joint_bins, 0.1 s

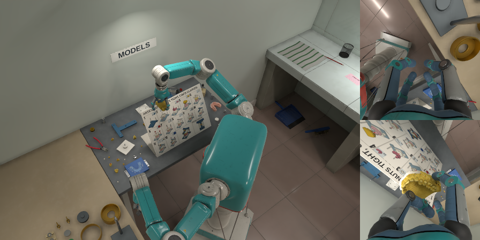R joints 120 43 -76 74 119 -106 1, 463 -106 313, -1 0 -100, 49 87 -1, 20, tips 0 22 83, 40 0 124, 0 56 123, -41 0 125. L joints 83 104 -63 127 -68 92 109, 330 392 164, -1 0 -100, 42 91 0, 26, tips 0 20 123, 20 0 123, 0 -20 123, -20 0 123. Torso joints 370. Base. Camera -39 863 1474, 24 -60 -77, -92 -40 2

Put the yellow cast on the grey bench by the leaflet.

126 122 132 129 125 129 112 42 128 128 128 128 128 128 128 128 128 128 128 128 128 128 128 128 128 128 128 54 128 128 128 128 128 128 128 128 128 128 128 128 128 128 128 128
